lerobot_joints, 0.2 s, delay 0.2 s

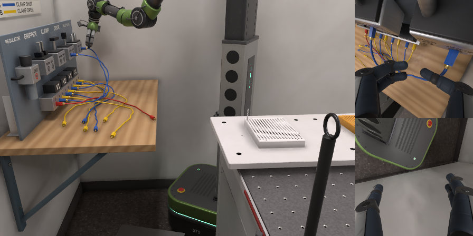R joints 1 -30 44 -23 -29 -10, 6 -218 624, 37 16 -92, 78 48 40, 126, tips 0 -75 146, 12 74 147, -12 74 147. L joints -8 36 71 1 -84 133, 701 200 1094, -4 46 -89, 65 -66 -38, 22, tips 0 20 130, 12 -19 131, -12 -19 131. Torso joints 799. Base. Camera -541 1504 1346, 43 -82 -37, -89 -46 -1
{"right_j1.pos": 0.8, "right_j2.pos": -29.6, "right_j3.pos": 44.3, "right_j4.pos": -22.6, "right_j5.pos": -29.3, "right_j6.pos": -9.5, "right_grip.pos": 100, "right_thumb_x.pos": 0.0, "right_thumb_y.pos": -74.9, "right_thumb_z.pos": 145.6, "right_index_x.pos": 11.5, "right_index_y.pos": 73.7, "right_index_z.pos": 146.7, "right_middle_x.pos": -11.5, "right_middle_y.pos": 73.7, "right_middle_z.pos": 146.7, "left_j1.pos": -7.6, "left_j2.pos": 35.5, "left_j3.pos": 71.0, "left_j4.pos": 1.1, "left_j5.pos": -83.5, "left_j6.pos": 133.0, "left_grip.pos": 18, "left_thumb_x.pos": 0.0, "left_thumb_y.pos": 20.3, "left_thumb_z.pos": 129.9, "left_index_x.pos": 11.5, "left_index_y.pos": -19.1, "left_index_z.pos": 130.7, "left_middle_x.pos": -11.5, "left_middle_y.pos": -19.3, "left_middle_z.pos": 130.5, "t1.pos": 799.3, "forward.pos": 0.0, "left.pos": 0.0, "turn_left.pos": 0.0}

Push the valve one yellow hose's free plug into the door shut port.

{"right_j1.pos": 0.9, "right_j2.pos": -29.6, "right_j3.pos": 44.3, "right_j4.pos": -22.6, "right_j5.pos": -29.4, "right_j6.pos": -9.5, "right_grip.pos": 100, "right_thumb_x.pos": 0.0, "right_thumb_y.pos": -74.8, "right_thumb_z.pos": 145.6, "right_index_x.pos": 11.5, "right_index_y.pos": 73.6, "right_index_z.pos": 146.8, "right_middle_x.pos": -11.5, "right_middle_y.pos": 73.6, "right_middle_z.pos": 146.8, "left_j1.pos": -1.9, "left_j2.pos": 20.2, "left_j3.pos": 95.2, "left_j4.pos": 1.7, "left_j5.pos": -92.0, "left_j6.pos": 131.1, "left_grip.pos": 18, "left_thumb_x.pos": 0.0, "left_thumb_y.pos": 20.4, "left_thumb_z.pos": 129.8, "left_index_x.pos": 11.5, "left_index_y.pos": -19.3, "left_index_z.pos": 130.6, "left_middle_x.pos": -11.5, "left_middle_y.pos": -19.1, "left_middle_z.pos": 130.6, "t1.pos": 799.4, "forward.pos": -0.1, "left.pos": 0.0, "turn_left.pos": 0.0}
